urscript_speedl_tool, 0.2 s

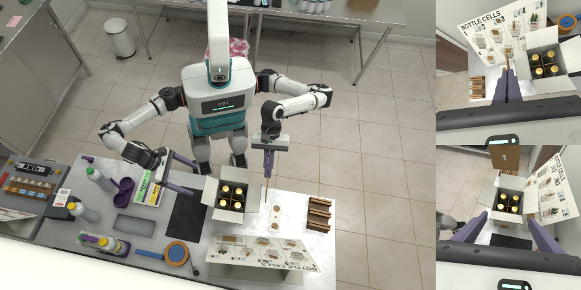R -124 965 376, 70 70 -10, -14 0 -99, 101. L 170 939 386, 2 85 -53, -97 14 19, 2. Base. Camera 1315, -2 88 48, 100 2 0

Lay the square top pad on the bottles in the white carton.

speedl(in_tool([0.000, 0.000, 0.000, 0.00, 0.00, 0.00]), a=5) # right
rq_move(54) # right
speedl(in_tool([0.024, 0.038, -0.018, -0.14, 0.27, 0.67]), a=5) # left
rq_move(255) # left
set_base([0.000, 0.000, 0.00])
